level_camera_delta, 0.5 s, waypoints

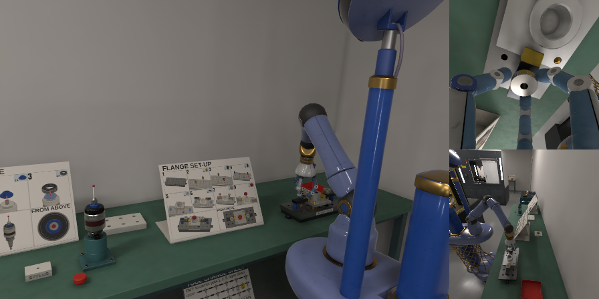R 386 536 1452, 0 100 0, 41 1 -91, 38, tips 0 -28 146, 22 14 145, -23 16 146. Base. Camera 641, 1 23 97, 100 -5 0

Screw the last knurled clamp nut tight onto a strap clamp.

R500498500501380500505t500499501i504501501m498500501 B500500500
